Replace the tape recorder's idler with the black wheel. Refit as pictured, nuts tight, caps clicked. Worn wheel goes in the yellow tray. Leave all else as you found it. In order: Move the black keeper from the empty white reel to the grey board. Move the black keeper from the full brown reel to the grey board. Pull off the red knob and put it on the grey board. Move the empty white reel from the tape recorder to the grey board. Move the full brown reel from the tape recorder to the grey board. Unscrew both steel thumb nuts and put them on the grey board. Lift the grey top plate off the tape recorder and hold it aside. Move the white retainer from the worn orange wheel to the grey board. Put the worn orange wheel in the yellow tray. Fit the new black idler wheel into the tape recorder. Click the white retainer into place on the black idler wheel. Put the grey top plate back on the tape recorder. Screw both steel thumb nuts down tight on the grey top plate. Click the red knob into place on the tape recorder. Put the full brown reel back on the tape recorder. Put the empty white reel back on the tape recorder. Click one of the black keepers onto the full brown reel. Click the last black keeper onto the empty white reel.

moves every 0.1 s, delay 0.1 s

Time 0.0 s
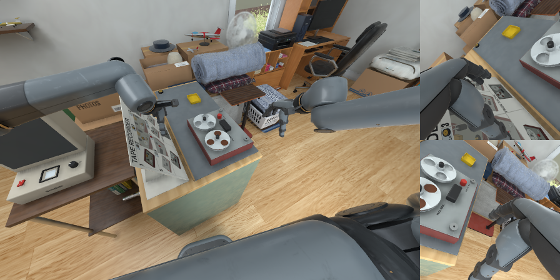C550 R561601357500600500474500597096t517487622i529606624m506607625r482607621e599503266 L448601356500600500525500403096t517513622i529394623m506393625r482393621e387541273 E486550

hold
R500498500 L500498500
R500492500e500493500 L500492500e500493500
R500485500e501486500 L500485500e500485500
R500479500e499479500 L500479499e500480500
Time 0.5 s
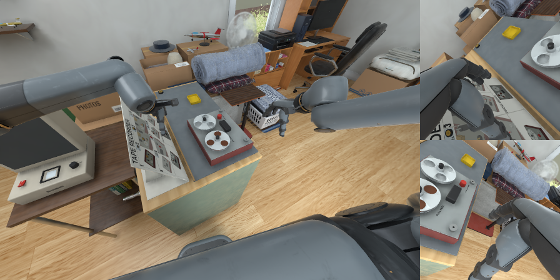C550 R561601357500600500474500597096t517487622i529606624m506607625r482607621e599502266 L448601356500600500525500403096t517513622i529394623m506393625r482393621e387541273 E486550

R500475499e493473499 L500475499e500478500
R500475499e494474499 L500475500e500477500
R500479500e499479500 L499479500e500479500
R500480500e501481500 L500481500e500481500
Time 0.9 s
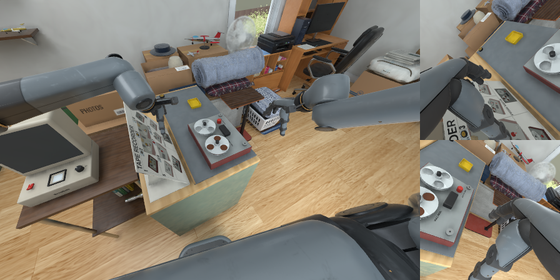C550 R561599357500600500474500597096t517487622i529606624m506607625r482607621e597500266 L448599356500600500525500403096t517513622i529394623m506393625r482393621e387541273 E486550

R500481500e501481500 L501481500e500481500
R500481500e501481501 L500481500e500480500
R500479500e499479500 L500479500e500479500
R500479500e499479500 L500479500e500480500
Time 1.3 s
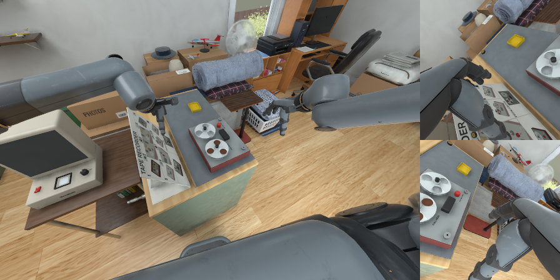C550 R561599357500600500474500597096t517487622i529606624m506607625r482607621e597500265 L448599356500600500525500403096t517513622i529394623m506393625r482393621e387541273 E486550

R500481500e501481500 L500481499e500480500
R500482500e502482500 L500482500e500481500
R500485500e506486501 L500485500e500482500
R500491500e508493502 L500492500e500488500
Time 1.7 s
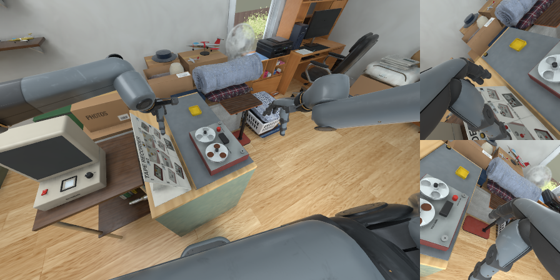C550 R561600357500600500474500597096t517487622i529606624m506607625r482607621e598501266 L448600356500600500525500403096t517513622i529394623m506393625r482393621e387541273 E486550

hold
R500500500
hold
hold
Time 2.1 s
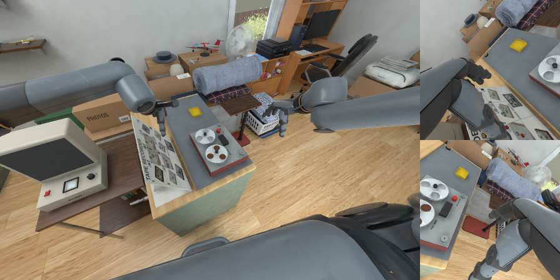C550 R561601357500600500474500597096t517487622i529606624m506607625r482607621e600503266 L448601356500600500525500403096t517513622i529394623m506393625r482393621e387541273 E486550

hold
B500500498
B499500491
B497500480
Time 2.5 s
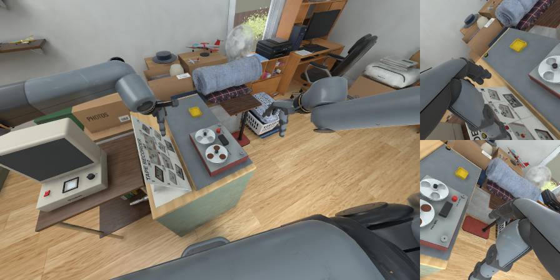C550 R561601357500600500474500597096t517487622i529606623m506607625r482607621e600503266 L448601356500600500525500403096t517513622i529394623m506393625r482393621e387541273 E486550

B496500469
R503499498 L503498499 B495500459
B494500451
B493500444
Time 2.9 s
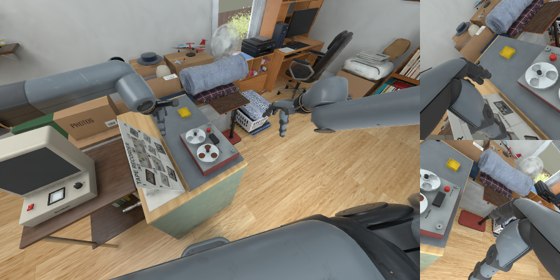C550 R561601357500600500474500597096t517487622i529606623m506607625r482607621e599502266 L448601356501600500525500403096t517513622i529394623m506393625r482393621e387541273 E486550

B492500438
L500500500 B492501431
R501500499 B491501426
B490501423
